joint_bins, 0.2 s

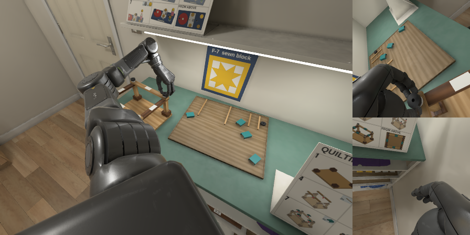R joints 119 101 -112 137 -105 83 -133, 277 -376 204, -25 4 -97, 95 -16 -26, 96, tips 15 -12 123, 21 106 124, 4 106 125, -13 107 122, -28 104 102. L joints -30 76 45 67 106 -98 -88, 260 638 171, -4 6 -100, -50 86 7, 20, tips 16 -29 124, 23 -64 125, 6 -64 125, -10 -40 57, -21 -40 52. Torso joints 364. Base. Head 62 46. Camera 28 73 617, 32 61 -72, 88 -47 0

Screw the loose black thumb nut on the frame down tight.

128 129 128 129 128 128 128 255 128 128 128 128 128 128 128 128 128 128 128 128 128 128 128 134 147 95 111 149 121 82 15 128 128 128 128 128 128 128 128 128 128 127 128 128 128 128 128 128 128 128 128 128
